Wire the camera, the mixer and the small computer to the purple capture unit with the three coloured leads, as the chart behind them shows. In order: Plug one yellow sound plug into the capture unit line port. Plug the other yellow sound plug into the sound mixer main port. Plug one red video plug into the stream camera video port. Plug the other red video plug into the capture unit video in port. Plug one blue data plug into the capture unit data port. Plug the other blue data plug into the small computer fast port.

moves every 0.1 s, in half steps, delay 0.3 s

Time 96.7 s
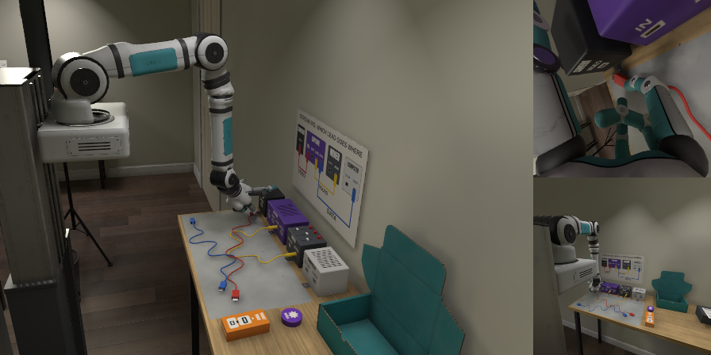C522 R494678611535573558419555480093t500376624i517495647m488483593r489515647l388464630e458531564

R501516501
R501514499
R500508497r502501499
Ri502501500r503501498
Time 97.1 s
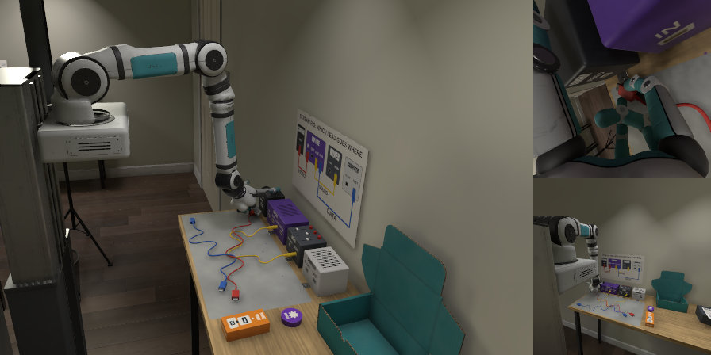C522 R496682613535573558419555480093t500376624i517494647m488483593r488515647l388464630e457536565

Ri503502500r505503498
Ri504503500r507503498
Ri505504501r507504499
Ri505505502r508504501
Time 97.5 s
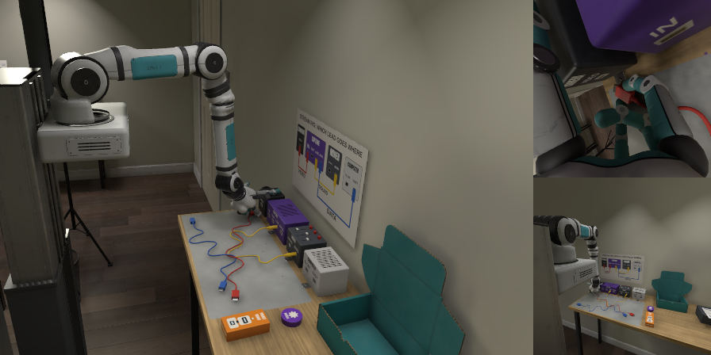C522 R496682614535573559419555480093t500376624i516493646m488483593r488514646l388464630e458537565

Ri505505503
Ri490505497r508492498
Ri484506491r509486491
Ri485506490r510487490
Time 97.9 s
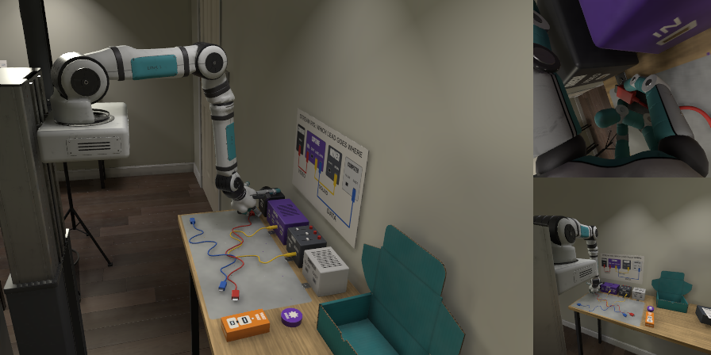C522 R496682614535573559419555480092t500376624i518494646m488483593r491515646l388464630e458536566

Ri488508491r511490491
Rr512492491
hold
hold
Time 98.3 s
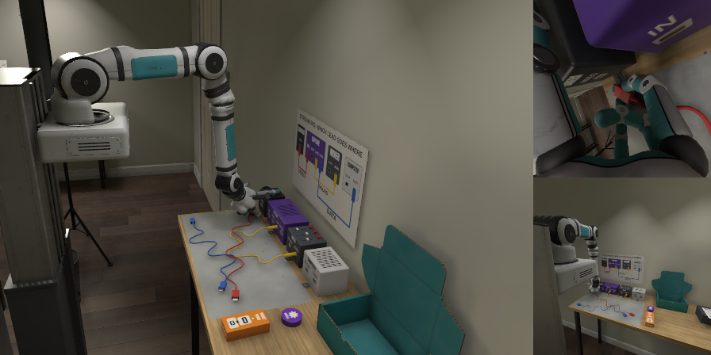C522 R496683613535573558419555480091t500376624i515493645m488483593r489511645l388464630e458537565

hold
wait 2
R500480497
R500462497
R499460499
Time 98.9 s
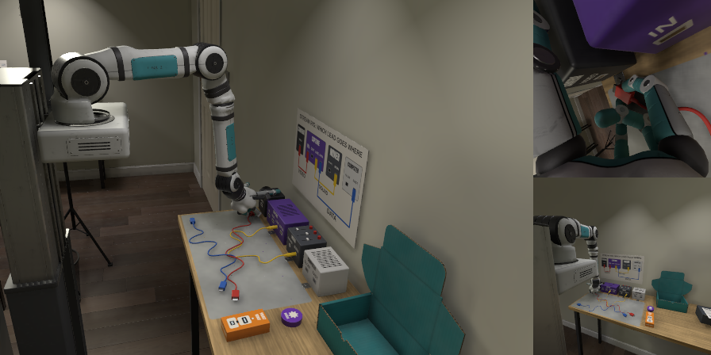C522 R496683613535573558419555480091t500376624i515493645m488483593r489512645l388464630e458537565

R499472499
R499484499
hold
hold
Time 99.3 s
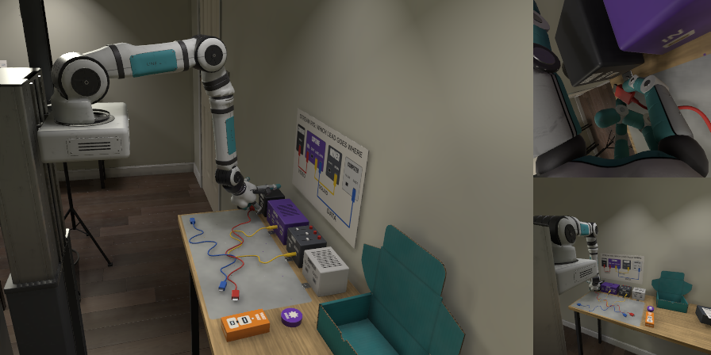C522 R496676613535573558419555480091t500376624i515494645m488483593r489512645l388464630e457530565

hold
Ri488505495r509491495
Ri487505494r510489493
hold
Rr510490493
Ri488507493r511492493
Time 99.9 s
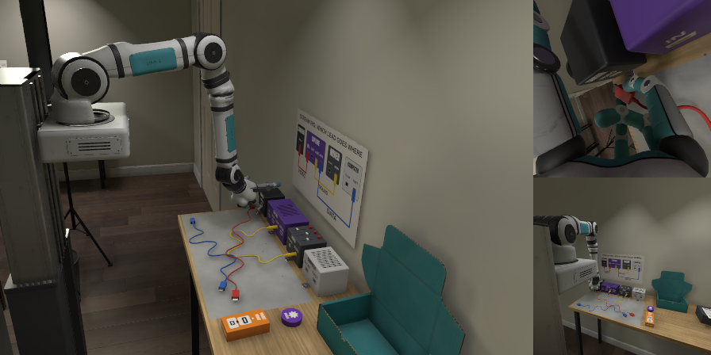C522 R496675613535573558419555480091t500376624i515493646m488483593r489512646l388464630e457530565

hold
hold
hold
hold
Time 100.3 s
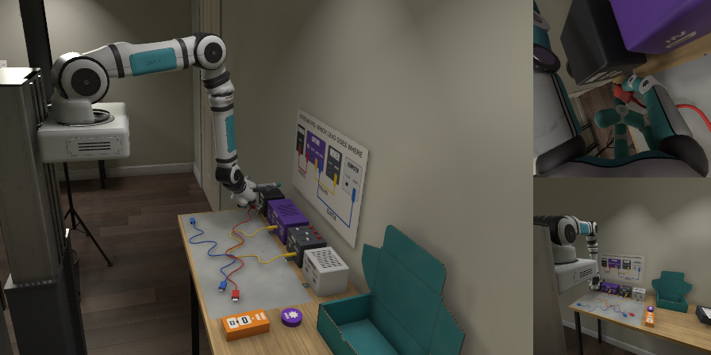C522 R496675613535573558419555480091t500376624i515493646m488483593r488511646l388464630e457530565

R496496502500508500500
R492494509500516500500
R487494515497522500500
R484496515497528500500
R482494516497530500500
R484494518497530500500
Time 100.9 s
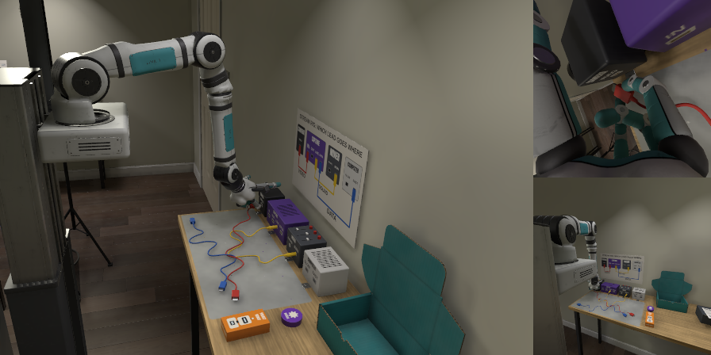C522 R495675615541574554417554489091t500376624i515493646m488483593r488511646l388464630e453529569

R485494516497530500500
R485494516497528500500
R489494512497528500500
R493496505497530500500
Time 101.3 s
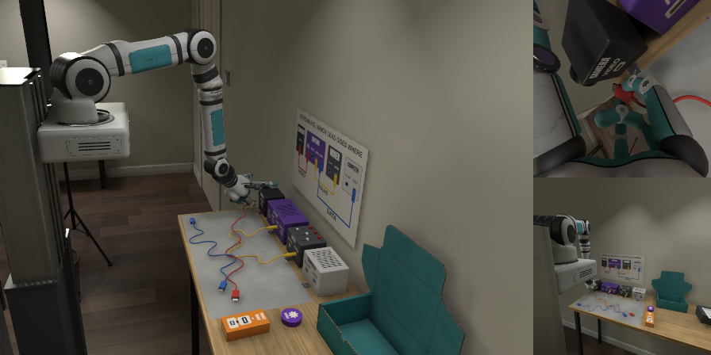C522 R492674619550575543416554504091t500376624i515493646m488483593r488511646l388464630e445527578

R501500493497532500500
R508502483497534500500
R512502478499532501500
R512502478499526501500
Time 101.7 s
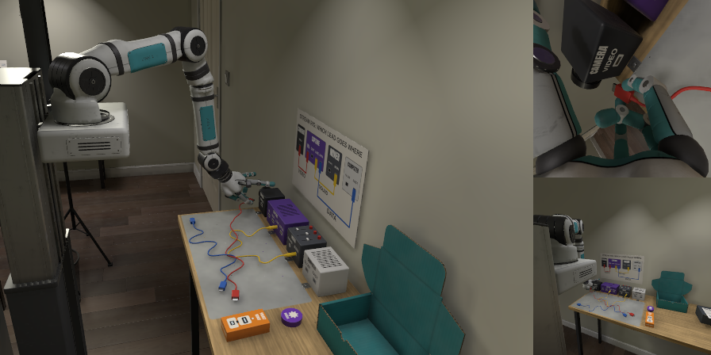C522 R491674621558576530419554522091t500376624i515493646m488483593r488511646l388464630e439527584

R510502482497520500500
R506502487497514500500
R502500491500510500500
R501498493500506500500
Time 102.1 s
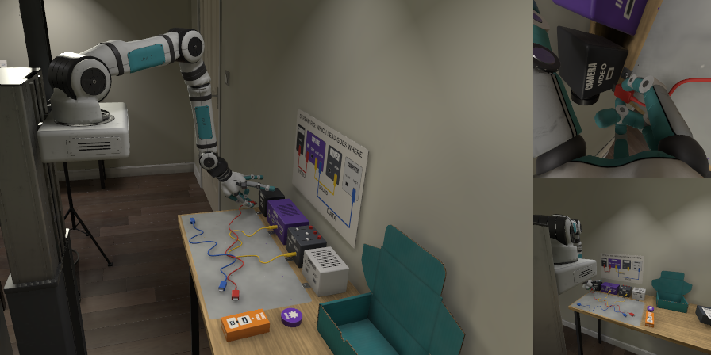C522 R494675616562577514425553540091t500376624i515493646m488483593r488511646l388464630e438529585

R500498494499504499500
R501498496
hold
hold
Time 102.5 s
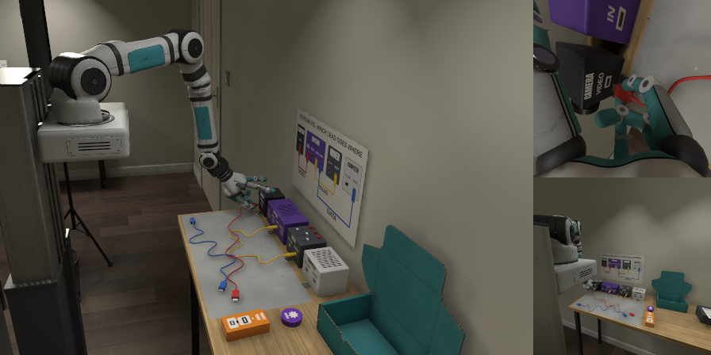C522 R494675615563577511427553543091t500376624i515493646m488483593r488511646l388464630e437529585

hold
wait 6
R506498500503500503500
R513498504504500504500
R516498503
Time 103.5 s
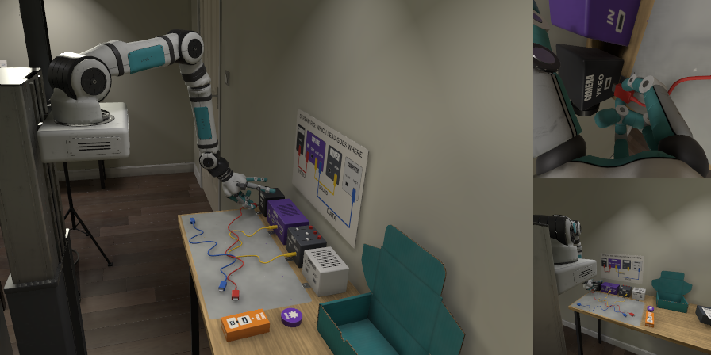C522 R495675615563577510428554543091t500376624i515493646m488483593r488511646l388464630e438529585

R511498502
R504498501
R500498500
hold
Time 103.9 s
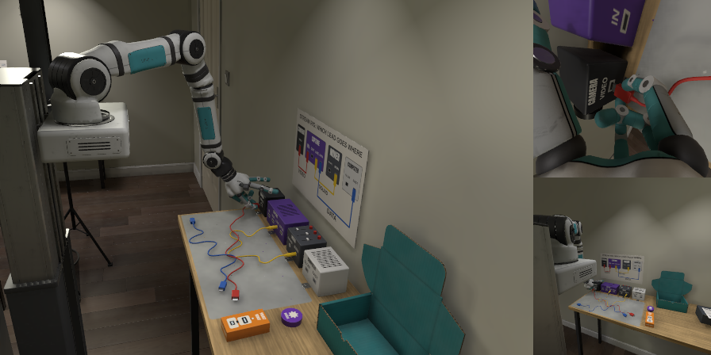C522 R498676616562578512427552544091t500376624i515493646m488483593r488511646l388464630e439530584

R503496497
R504494498
R507496501
R509496502
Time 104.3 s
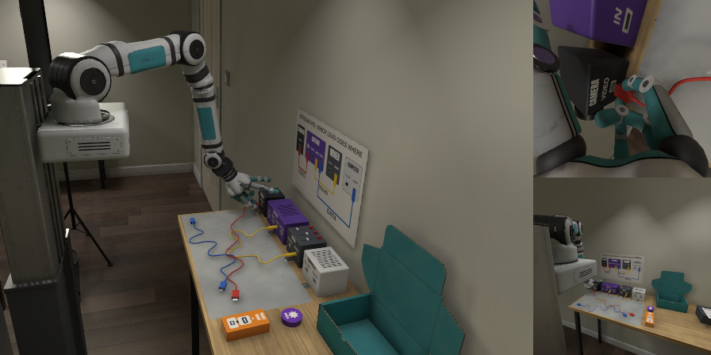C522 R498675616562578512427552544091t500376624i515493646m488483593r489511646l388464630e439530584

R509496502
R507496501501498499500
hold
hold
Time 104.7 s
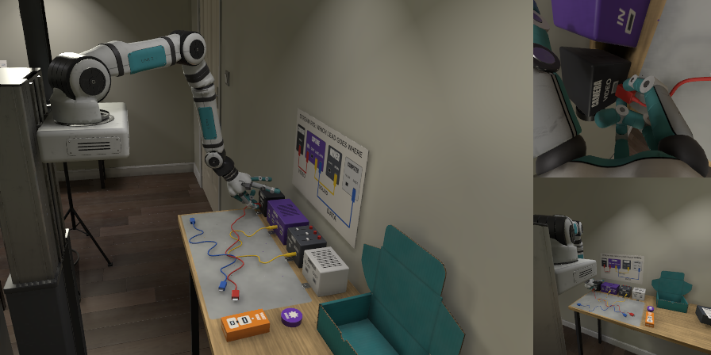C522 R499675616562578512427552544091t500376624i516494647m488483593r490512646l388464630e440530584

hold
R506494500
R510494501
R511494502
R511494502
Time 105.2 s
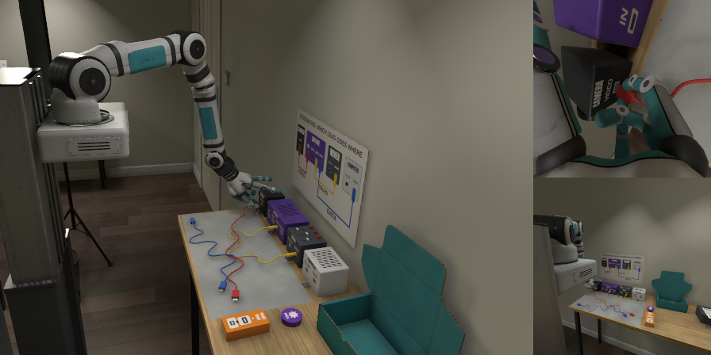C522 R499675616562578512426552543091t500376624i516493647m488483593r491513645l388464630e440530583

R511492502
hold
R510500501
R510504501
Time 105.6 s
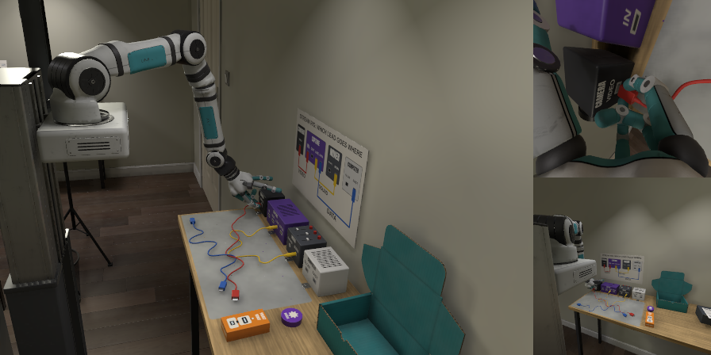C522 R500675617562578512426552543091t500376624i517494647m488483593r493514645l388464630e440529583

R507500501
R503492500
hold
R504496498
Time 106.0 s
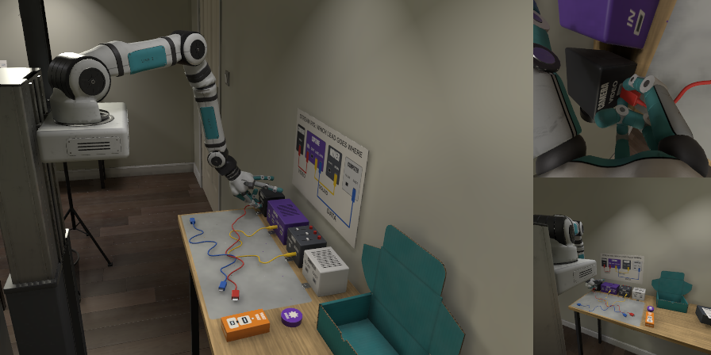C522 R501675617562578512426552543091t500376624i516493647m488483593r492513645l388464630e441530583

R504498498
hold
hold
Ri508498500r495506500
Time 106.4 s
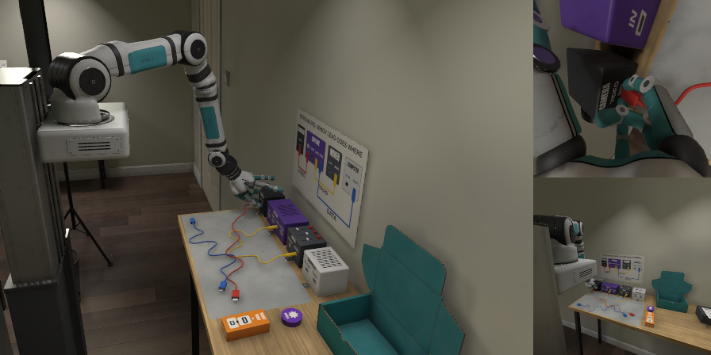C522 R501674617562578512426552543091t500376624i516493647m488483593r492513645l388464630e441530583

hold
Ri508497500r495506500
Ri508497499r495507499
R497498497i502499500r495506499
Ri499501501r497505501
Ri497502501r499500502
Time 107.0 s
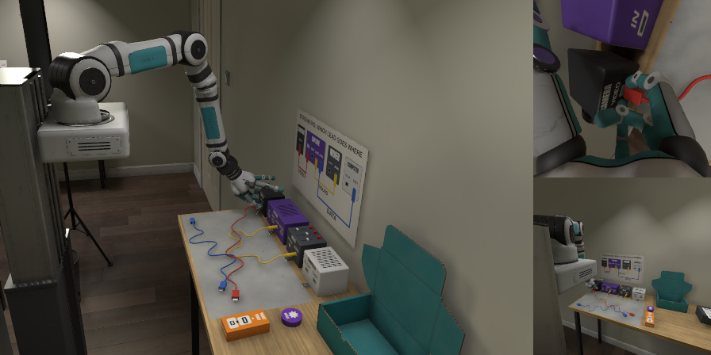C522 R502674617562577512426552544095t500376624i524491647m488483593r488518645l388464630e441530583

Ri497502500r501498502
hold
Rr501498501
hold
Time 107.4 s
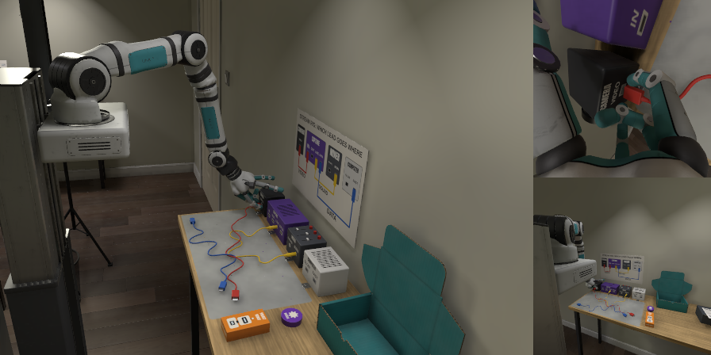C522 R502675617562577512427552544099t500376624i524491647m488483593r484523645l388464630e441530583

hold
R497498492501498496500r501498501
R491500486504496493500r501498500
R485502484504496493500
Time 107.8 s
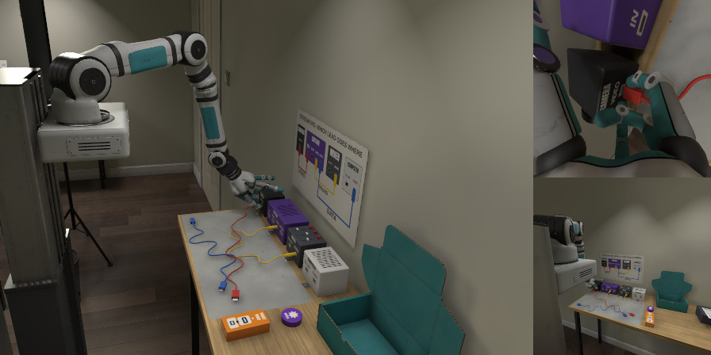C522 R502675617562577512427552544097t500376624i523492647m488483593r485521647l388464630e441530583

R481500485504498493500
R477500487504498496500r500501500
R475502489
R478502491
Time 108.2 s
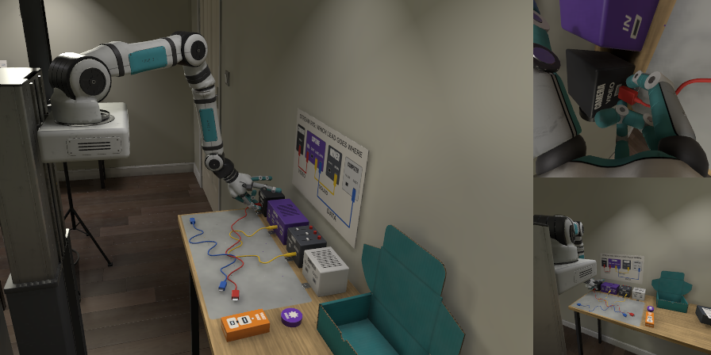C522 R498675615566573516428555543096t500376624i523492647m488483593r486519647l388464630e440531583

R481502491
hold
hold
hold
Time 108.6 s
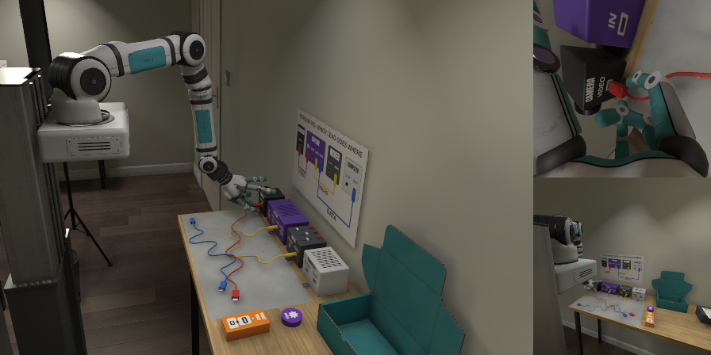C522 R494676613566573517428555543097t500376624i523492647m488483593r486520647l388464630e439530584

Ri492503500r504493500
Ri484506492r510486492
Ri484506492r510486492
Ri484505491r510487491
Ri485505490r509487490
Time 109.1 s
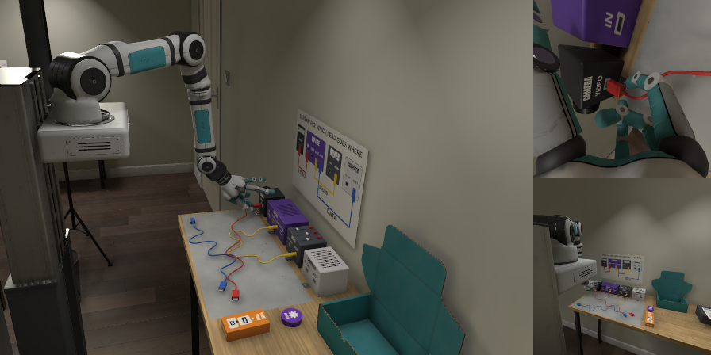C522 R494676613566573517428555543092t500376624i517494646m488483593r490515646l388464630e439531584

Ri486506490
Ri488506490r509488489
Ri492507493
Rr509487489
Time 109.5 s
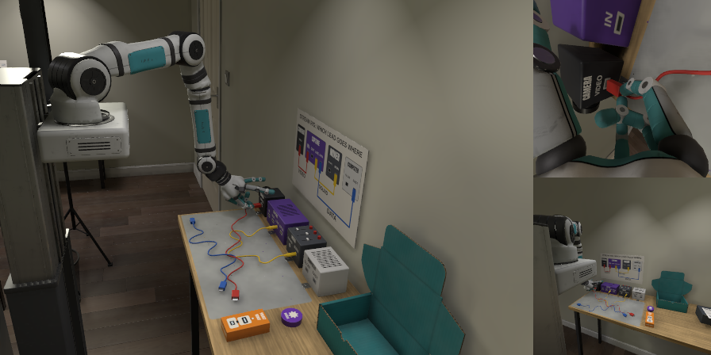C522 R494676613566573517428555543089t500376624i507495641m488483593r492509643l388464630e439530585

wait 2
R506494505
R512494514
R516494515
R522494512i490504493
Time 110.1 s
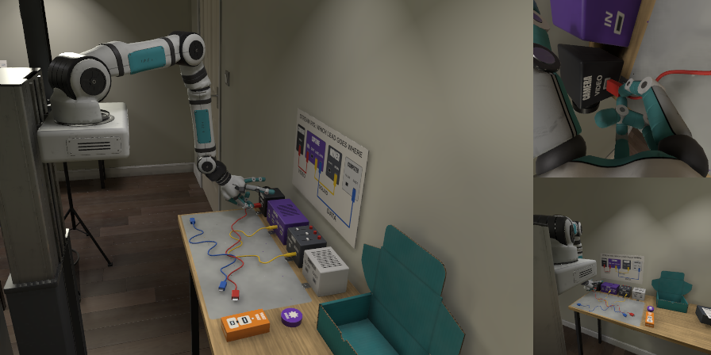C522 R494676614566574517428555543089t500376624i508495640m488483593r493510643l388464630e439530584

R525490511i489502493
R523486513i488500493r507485489
R520492507i489502493
R523496504i488501493
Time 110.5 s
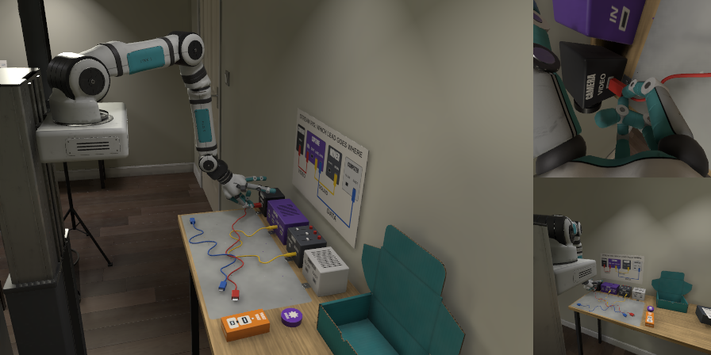C522 R496675615565574516428554542089t500376624i511500640m488483593r494511643l388464630e439530584

R524494506
R525492509
hold
R520496507
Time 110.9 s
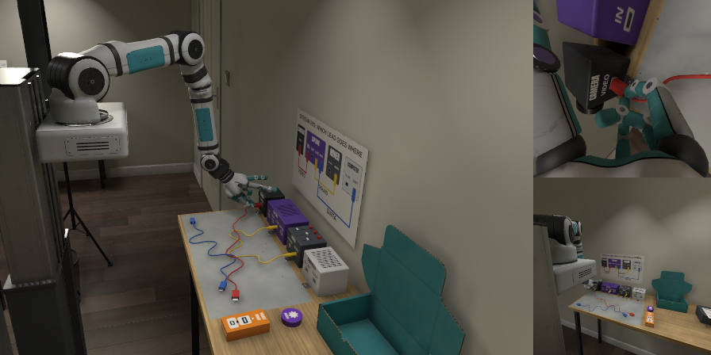C522 R496675616565574516427554542090t500376624i512502640m488483593r495513643l388464630e439530584

R513498504
R503502500
R494504495
R491504492
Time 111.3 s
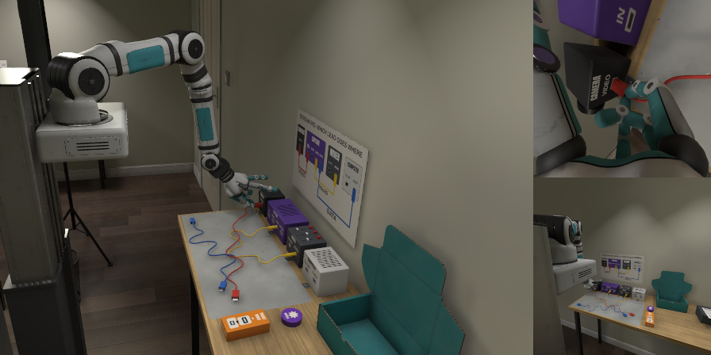C522 R496674616565574516427554542090t500376624i513502640m488483593r496514643l388464630e439530584

R493502493
R495500493i492505494r510488490
hold
Ri493507494
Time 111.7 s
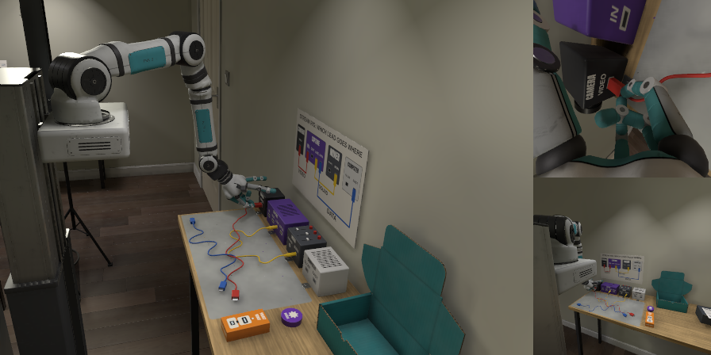C522 R495676615566573517428555543088t500376624i508496640m488483593r492508642l388464630e439531585

Ri507498501r498502499
Ri508498500r495507500
hold
Ri511496503r495508501
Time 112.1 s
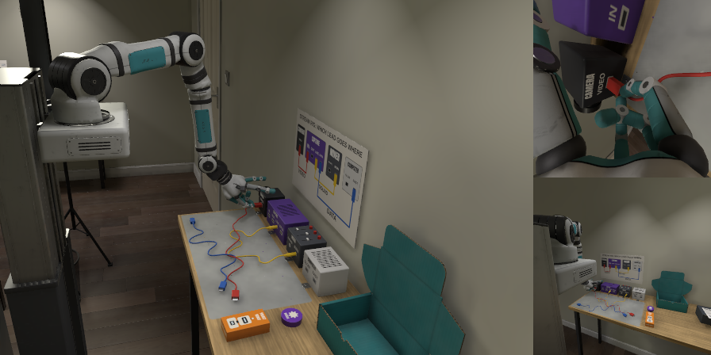C522 R495676615566573517428555543088t500376624i509496640m488483593r492508642l388464630e438531585

Ri505498505r498504504
Ri499501503r502500503
Rr503497502
Ri497501502r502498502
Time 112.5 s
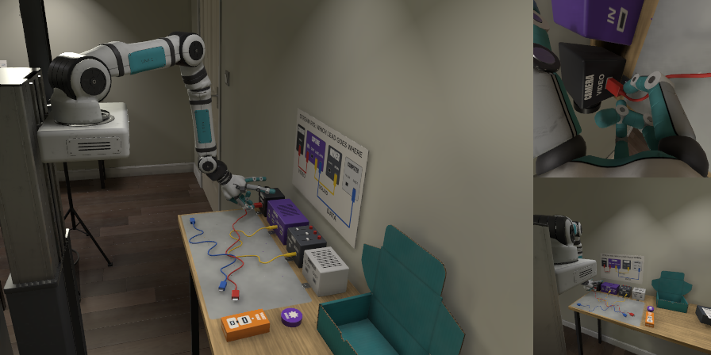C522 R495676615566573517428555543094t500376624i520493642m488483593r487516642l388464630e438531585

Ri500500503
hold
hold
R493482496
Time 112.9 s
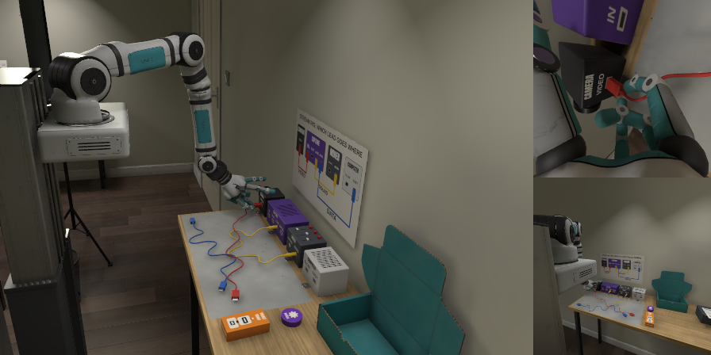C522 R495676615566573517428555543093t500376624i517494646m488483593r489515646l388464630e438531585

R487468491500502500500
R483462477500510500500
R484466458500518500500
R489478444500526500500
R495494437500532500500
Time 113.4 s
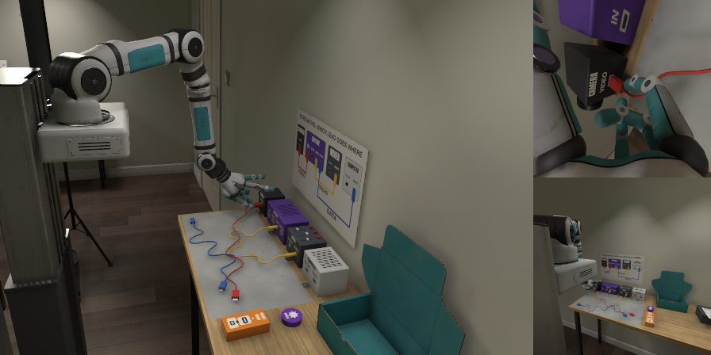C522 R493672613566573516429555544093t500376624i517494647m488483593r489515646l388464630e437525585

R497502432501536501500
R498502431500536503500
R498502431499536501500
R498502431500536500500
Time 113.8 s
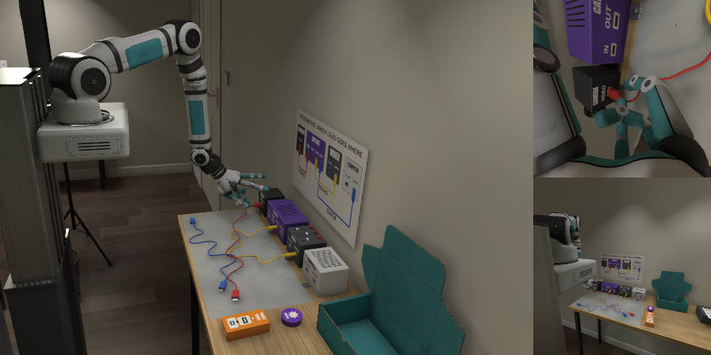C522 R491668601568573502440554558093t500376624i517494647m488483593r489515646l388464630e437522584

R497502432500536500500
R499502432500536500500
R499502432499536501500
R498502431500536503500
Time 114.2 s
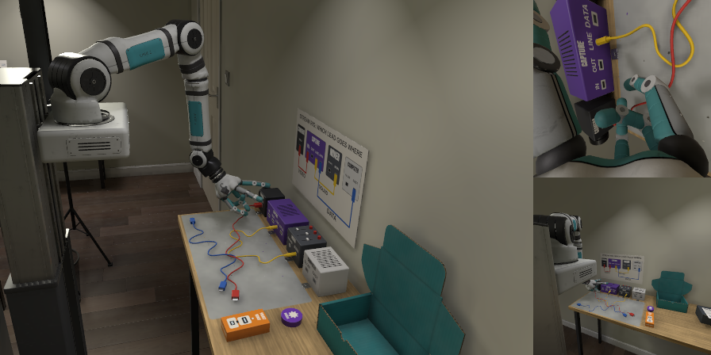C522 R490669586565574484457553573093t500376624i517494647m488483593r489515646l388464630e439522582

R498502431501536501500
R498502431500536500500
R498502431499536501500
R499502432499536501500
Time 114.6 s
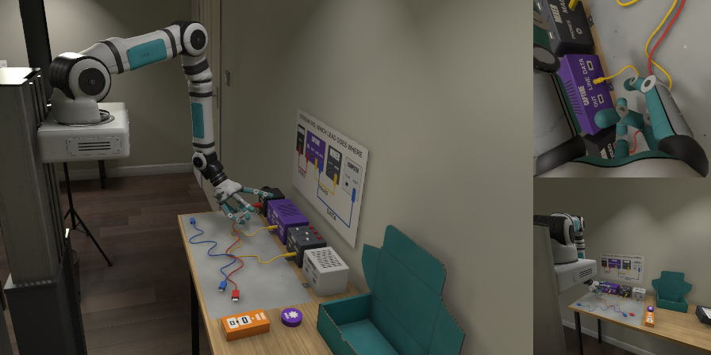C522 R489670571557575468478552582093t500376624i517494647m488483593r489515646l388464630e443522578

R501502431500536500500
R499502429501536501500
R499502429501536501500
R499502432500536500500
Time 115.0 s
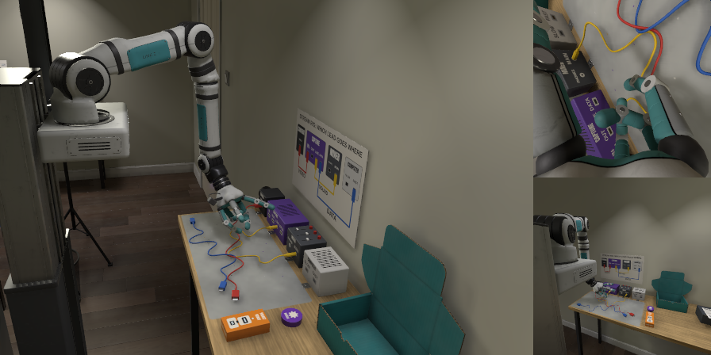C522 R489671555546575453501553585093t500376624i517494647m488483593r489515646l388464630e449523573

R499502432499536501500
R499502432500534503500
R499502432501532501500
R500502438500532500500
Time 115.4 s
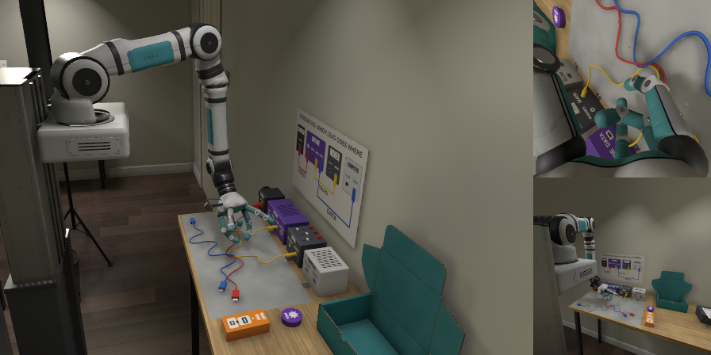C522 R488672538529576442526552581093t500376624i517494647m488483593r489515646l388464630e456524565

R499500450500526500500
R498500463500518500500
R499500475500512500500
R499500480500510500500
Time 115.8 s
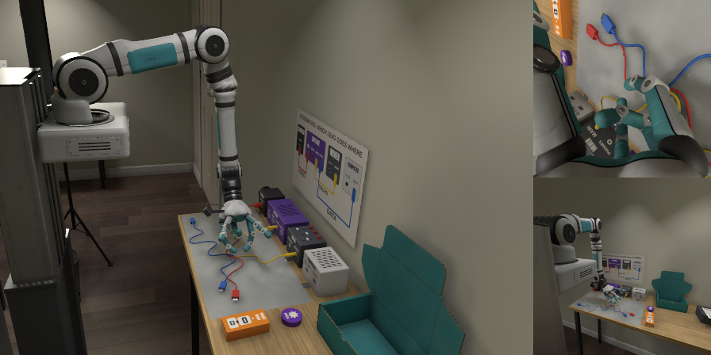C522 R488673526516576438542552574093t500376624i517494647m488483593r489515646l388464630e461525556

R499498486
R499498489500504500500
hold
R500500494500502500500
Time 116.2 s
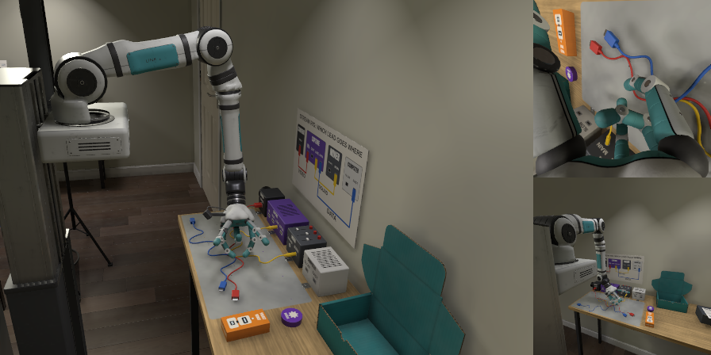C522 R487673521510577436549552570093t500376624i517494647m488483593r489515646l388464630e463525552

hold
hold
hold
hold
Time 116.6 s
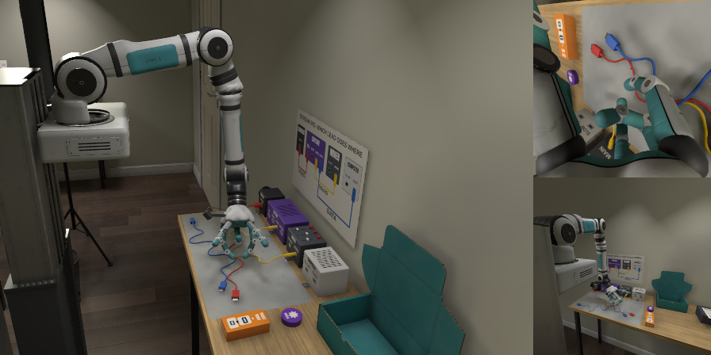C522 R487673520509577436550552569093t500376624i517494647m488483593r489515646l388464630e463525552

hold
R499500483
R498504466500502500500
R500508449501504501500
R501510436501504501500
R499510426500504500500
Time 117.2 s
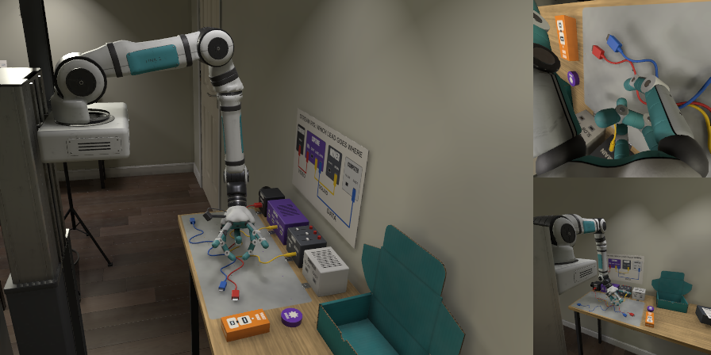C522 R487674517508576436551552569093t500376624i517494647m488483593r489515646l388464630e464526549

R497510422500506500500
R499510424500506500500
R499510429500504500500
R499512445
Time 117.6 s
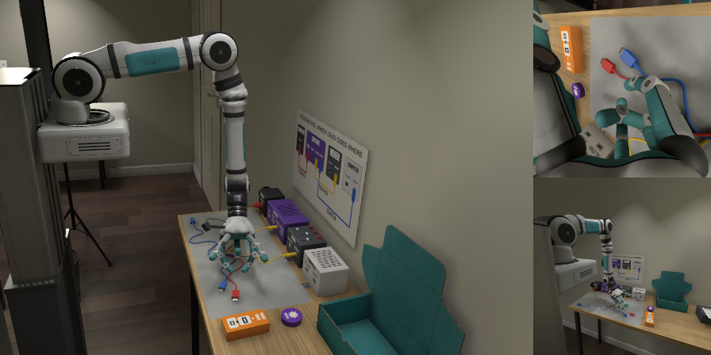C522 R487676502505577436553552567093t500376624i517494647m488483593r489515646l388464630e469527538

R498512460499502499500
R499514477
R499514489
R500514494
